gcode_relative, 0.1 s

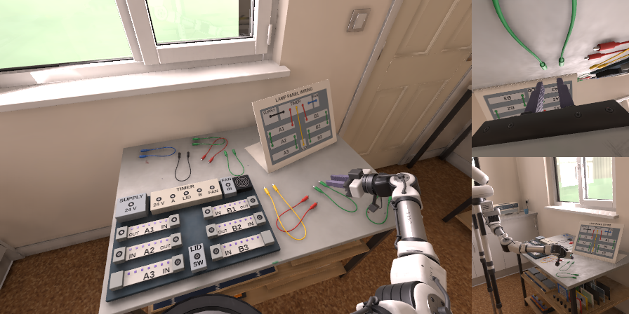R 645 -516 57, 73 38 -57, -47 89 0, 26. Base. Camera 249 -23 672, 70 -20 -69, -28 -96 0

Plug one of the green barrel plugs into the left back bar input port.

G91 G1 X0.1 Y-0.7 Z-2.9
